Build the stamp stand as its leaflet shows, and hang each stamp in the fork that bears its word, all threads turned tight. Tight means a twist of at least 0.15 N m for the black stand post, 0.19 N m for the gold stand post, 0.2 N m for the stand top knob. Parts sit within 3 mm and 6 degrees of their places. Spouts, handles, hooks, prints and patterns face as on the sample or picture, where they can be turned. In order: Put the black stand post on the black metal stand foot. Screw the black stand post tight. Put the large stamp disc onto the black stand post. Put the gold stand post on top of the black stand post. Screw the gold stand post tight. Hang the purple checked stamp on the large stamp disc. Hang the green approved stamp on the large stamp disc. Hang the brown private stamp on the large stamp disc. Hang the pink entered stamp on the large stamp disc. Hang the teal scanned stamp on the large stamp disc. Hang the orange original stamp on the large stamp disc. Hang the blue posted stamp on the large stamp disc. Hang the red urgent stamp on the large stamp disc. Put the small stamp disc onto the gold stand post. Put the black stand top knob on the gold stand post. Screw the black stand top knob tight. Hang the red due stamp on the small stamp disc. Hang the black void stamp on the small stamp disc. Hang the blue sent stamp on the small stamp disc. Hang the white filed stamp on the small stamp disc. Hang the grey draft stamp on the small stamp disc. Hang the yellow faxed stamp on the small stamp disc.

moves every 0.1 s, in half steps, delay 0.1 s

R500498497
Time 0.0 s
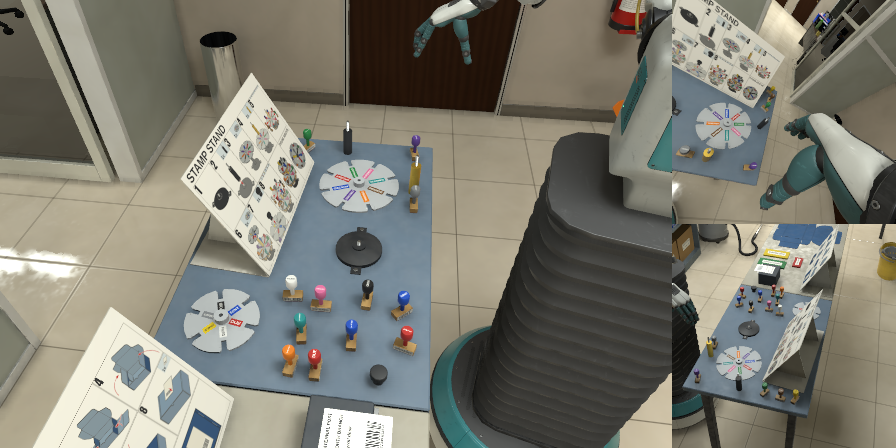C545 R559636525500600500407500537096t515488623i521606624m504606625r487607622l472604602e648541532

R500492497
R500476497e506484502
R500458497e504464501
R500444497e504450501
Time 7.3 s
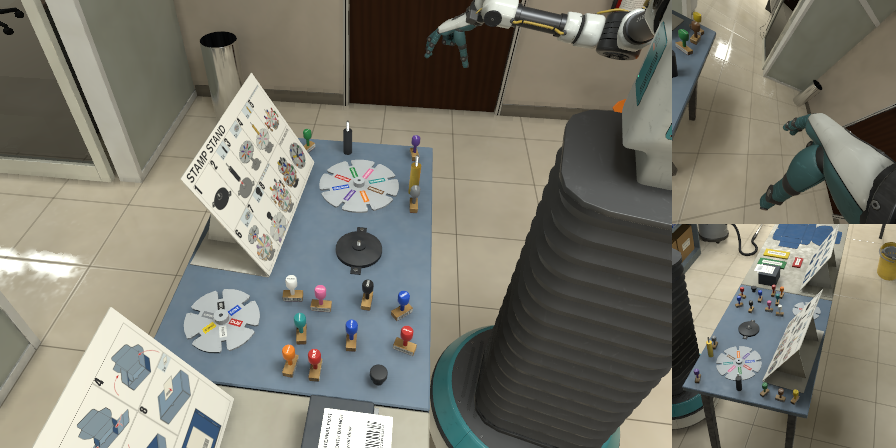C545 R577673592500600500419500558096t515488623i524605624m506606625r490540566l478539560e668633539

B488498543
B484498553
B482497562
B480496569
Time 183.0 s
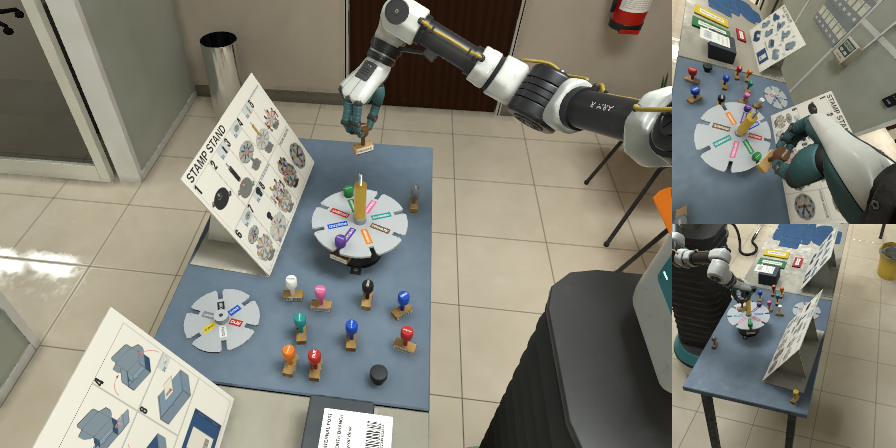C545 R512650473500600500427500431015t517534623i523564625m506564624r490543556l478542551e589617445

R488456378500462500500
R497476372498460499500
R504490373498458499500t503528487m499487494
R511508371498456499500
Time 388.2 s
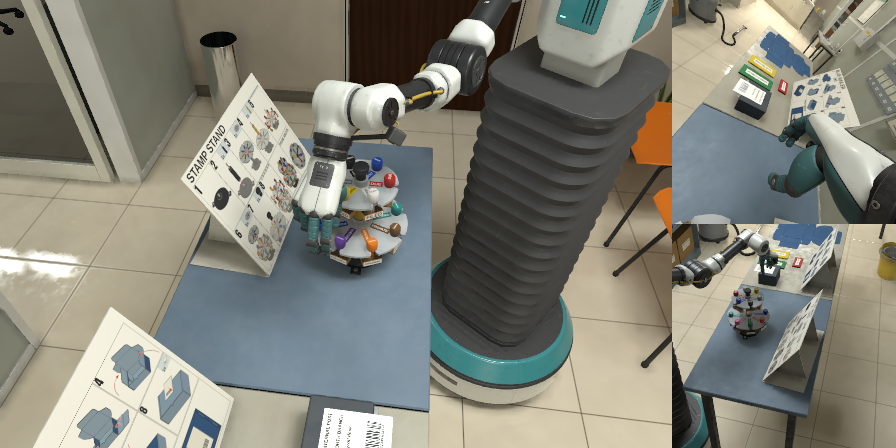C545 R494657402500600500467500406050t515514624i523579625m506579625r490540566l478539560e557619479

hold
hold
hold
hold
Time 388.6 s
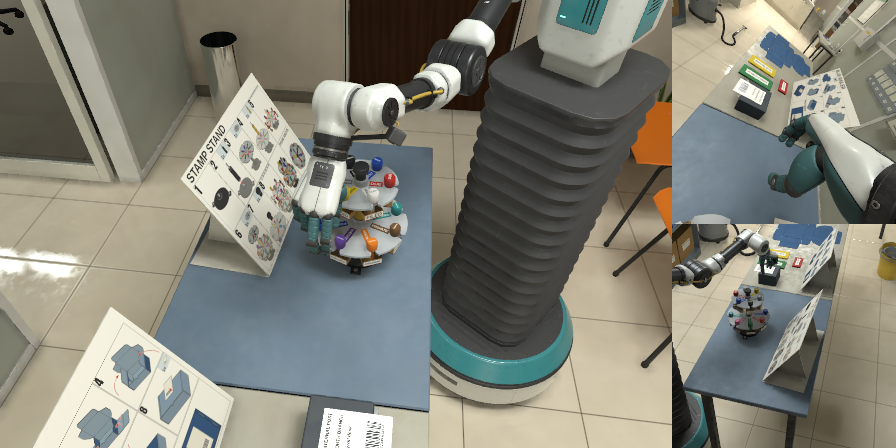C545 R494657402500600500467500406050t515514624i523579625m506579625r490540566l478539560e557619479

done
